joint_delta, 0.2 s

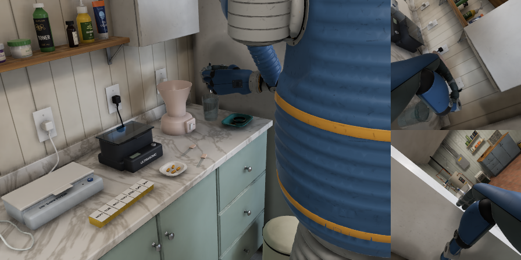R joints 146 -9 50 144 60 98 69, 561 -58 505, 91 39 -14, 39 -92 0, 154, tips 26 -17 196, 37 167 199, 7 168 200, -22 168 194. L joints 96 -6 28 80 56 103 68, 817 254 241, 95 30 3, 30 -95 10, 0, tips 30 -62 176, 34 -85 179, 11 -70 114, -18 -65 101. Torso joints 379. Camera -677 514 624, 91 -11 -40, -14 -99 -5

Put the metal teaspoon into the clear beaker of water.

R505504503501501497495500 L499495493490505496512501t501497499i501503498m500500500r500500500 T496
